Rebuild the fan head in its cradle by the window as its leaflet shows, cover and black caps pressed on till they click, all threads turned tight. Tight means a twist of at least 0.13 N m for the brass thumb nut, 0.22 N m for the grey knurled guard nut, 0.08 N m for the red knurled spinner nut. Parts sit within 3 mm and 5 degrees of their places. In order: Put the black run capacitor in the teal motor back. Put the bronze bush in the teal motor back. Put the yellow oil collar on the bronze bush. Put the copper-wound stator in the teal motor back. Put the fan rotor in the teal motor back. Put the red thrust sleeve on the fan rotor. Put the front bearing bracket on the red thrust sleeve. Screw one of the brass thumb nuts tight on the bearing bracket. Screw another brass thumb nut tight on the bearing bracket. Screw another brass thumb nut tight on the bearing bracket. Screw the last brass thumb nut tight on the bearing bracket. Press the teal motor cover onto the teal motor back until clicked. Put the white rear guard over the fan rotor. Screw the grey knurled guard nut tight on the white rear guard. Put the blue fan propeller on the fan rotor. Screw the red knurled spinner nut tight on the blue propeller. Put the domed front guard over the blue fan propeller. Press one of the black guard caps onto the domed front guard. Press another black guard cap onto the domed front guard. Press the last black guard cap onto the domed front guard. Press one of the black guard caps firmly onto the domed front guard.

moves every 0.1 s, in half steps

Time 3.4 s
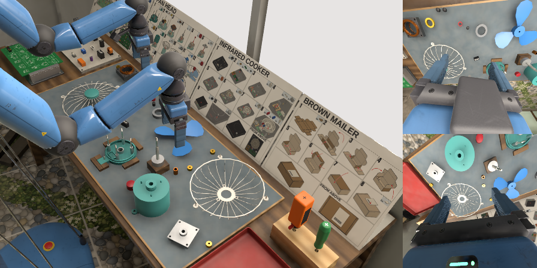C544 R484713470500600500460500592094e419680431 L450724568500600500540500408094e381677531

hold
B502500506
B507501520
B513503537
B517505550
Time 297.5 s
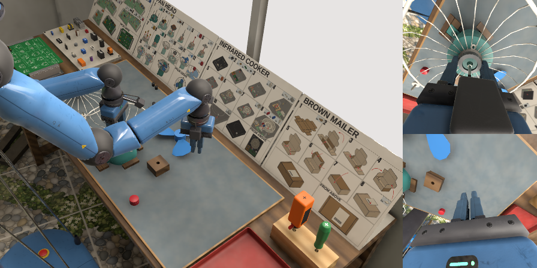C544 R502742482500600500598500482010e436695437 L435752510500600500533500594051e356703500

hold
hold
L499500498500528500500
L499500498500574500494
L499500498500606500500
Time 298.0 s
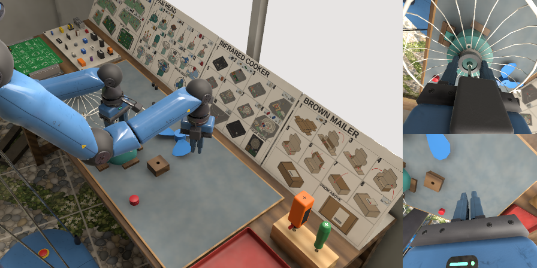C544 R502742482500600500598500482010e436695437 L435752510500600500565500576050e356703500

L499500498500614500500
L499500498499616498500
L499500498499616498500
L499500498499616498500
L499500498499616498500
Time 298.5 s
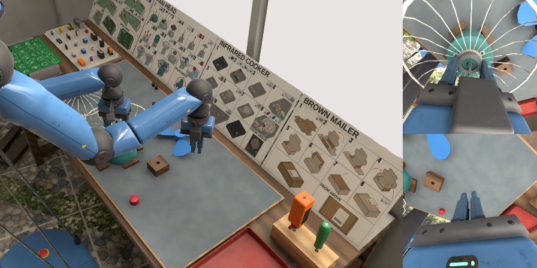C544 R502742482500600500598500482010e436695437 L435752510500600500597500476050e356703500

L499500498499616498500
L499500498499616498500
L499500498499618498500
L499500498499616498500
L499500498499616498500
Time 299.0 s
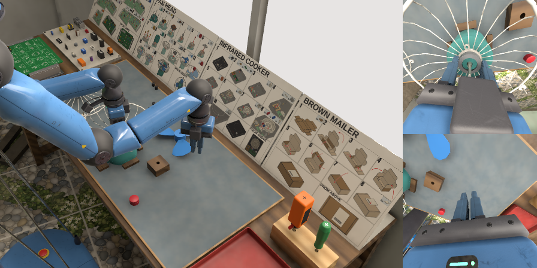C544 R502742482500600500598500482010e436695437 L435752510500600501521501402050e356703500

L499500498497616500500
L499500498497616500500
L499500498497616500500
L499500498498616501500
L499500498498616501500
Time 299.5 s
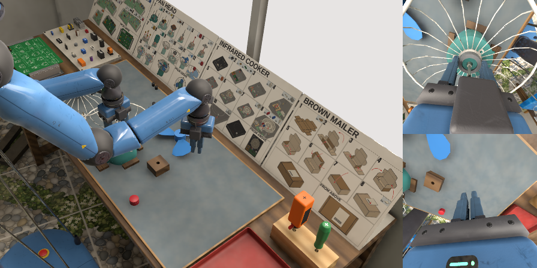C544 R502742482500600500598500482010e436695437 L435752510501600500422501438050e356703499

L499500498498616501500
L499500498498616501500
L499500498498616501500
L499500498498616501500
L499500498500616500500
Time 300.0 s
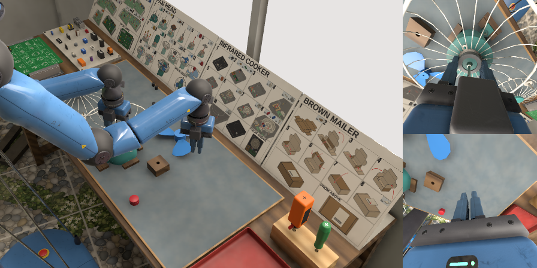C544 R502742482500600500598500482010e436695437 L435752510500600500410500543050e356703500

L499500498500616500500
L499500498500590500510
L499500498500544500507
hold
hold
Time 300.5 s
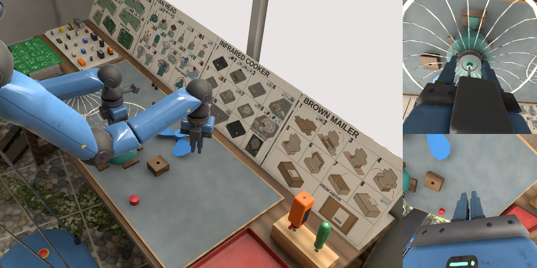C544 R502742482500600500598500482010e436695437 L435752509500600500444500583057e356703500

L500498500500472500500
L501498502500426500500
L501500502500394500500
L500500500500384500500
L498500501501384502500
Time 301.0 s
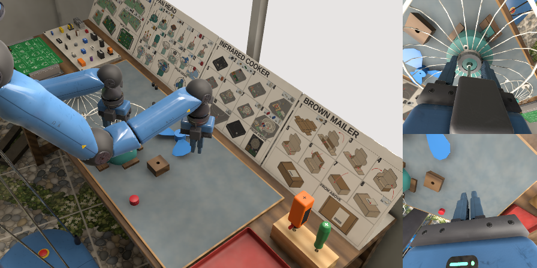C544 R502742482500600500598500482010e436695437 L435752510500600500401500515057e356703500

L500498500501384502500
L499498498500384500500
L500500500500384500500
L500500500500384500500
L500500500500384500500
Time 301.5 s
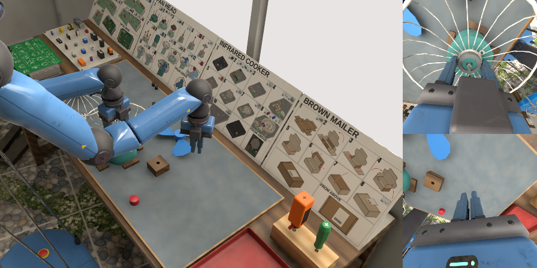C544 R502742482500600500598500482010e436695437 L435752510500600500443500418057e356703500

L500500500498384501500
L500500500498384501500
L500498500500384500500
L499498498501384502500
L499500498501384502500
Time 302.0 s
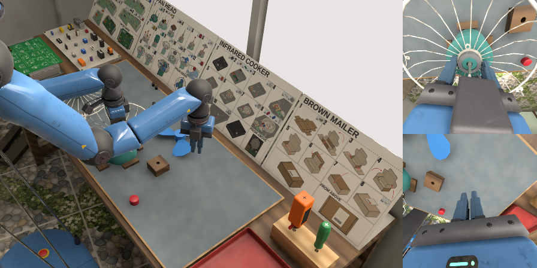C544 R502742482500600500598500482010e436695437 L435752509500600500548500412057e356703500

L500500500500384500500
L500500500500384500500
L500500500500384500500
L500498500500384500500
L500498500500386500500
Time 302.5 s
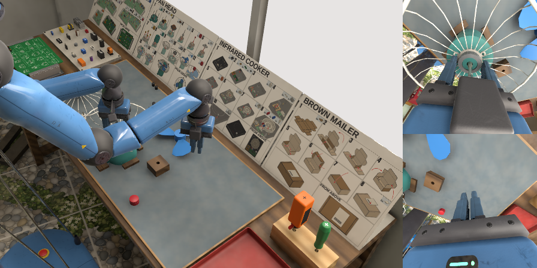C544 R502742482500600500598500482010e436695437 L435752510500600500600500505057e356703500

L500500500500384500500
L500500500500384500500
L497500500500384500500
L497500500500384500500
L500500500500410500500
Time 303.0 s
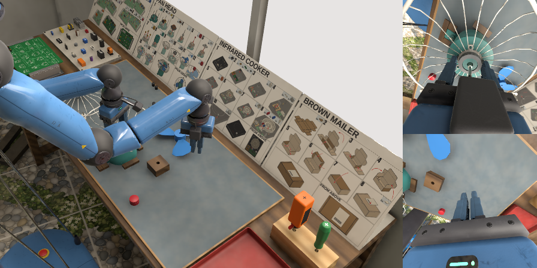C544 R502742482500600500598500482010e436695437 L435752510500600500542500591057e356703500

L500498500500458500500
hold
L500500500
hold
L500500500500500500494
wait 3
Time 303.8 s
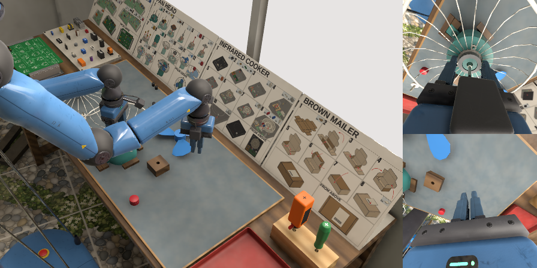C544 R502742482500600500598500482010e436695437 L435752510500600500533500595056e356703500

hold
L499498498500502500494
hold
L499498498500500500494
L499498498500526500500
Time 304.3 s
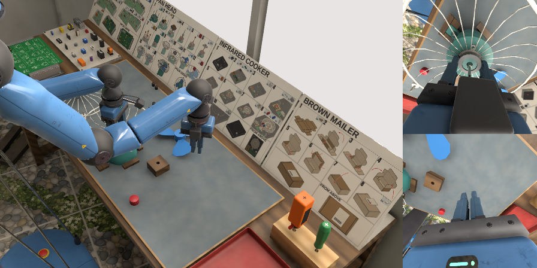C544 R502742482500600500598500482010e436695437 L435752510500600500533500594051e356703500

L499500498500574500500
L499500498500606500500
L499500498500614500500
L499500498500616500500
L499500498500616500500
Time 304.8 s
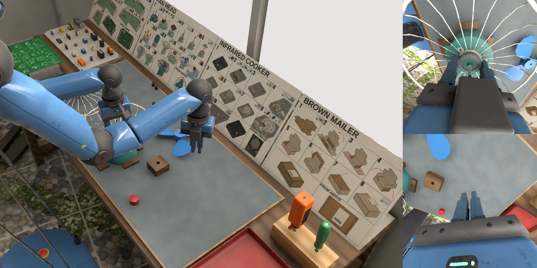C544 R502742482500600500598500482010e436695437 L435753510500600500595500530051e356703500

L499500498499616498500
L499500498499616498500
L499500498499616498500
L499500498499616498500
L499500498499616498500
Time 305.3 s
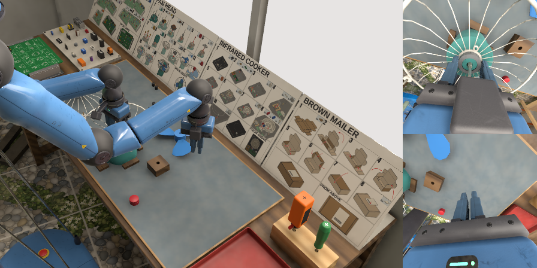C544 R502743482500600500598500482010e436695437 L435753510500600500569500428051e356703500

L499500498499616498500
L499500498499596498500
L499500498499562498500
L499498498497540500500
L499498498498534501500
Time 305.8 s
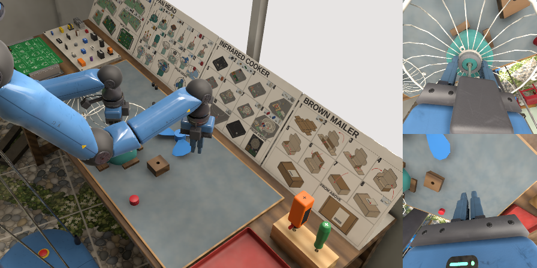C544 R502742482500600500598500482010e436695437 L435753510500600500500500400051e356703499

L499498498498532501500
L499498498497532500500
L499498498497532500500
L499500498500534500500
L500500500500534500500
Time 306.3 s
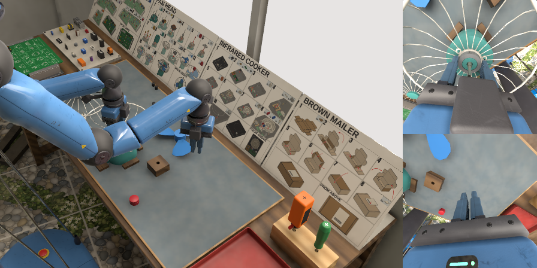C544 R502742482500600500598500482010e436695437 L435753510500600500471500404051e356703500

L500500500500534500500
L500500500500532500500
L499500498500534500500
L499500498500536500500
L499498498500538500500
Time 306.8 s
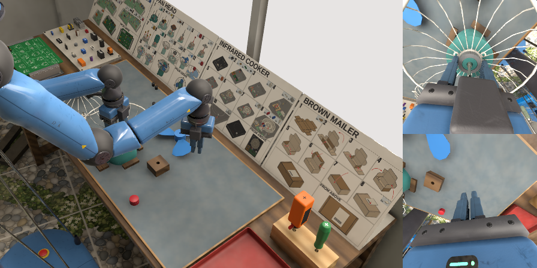C544 R502742482500600500598500482010e436695437 L435753510500600500445500417051e356703500

L499498498499530498500
hold
hold
L500500497500502500510
L500500497500502500507
hold
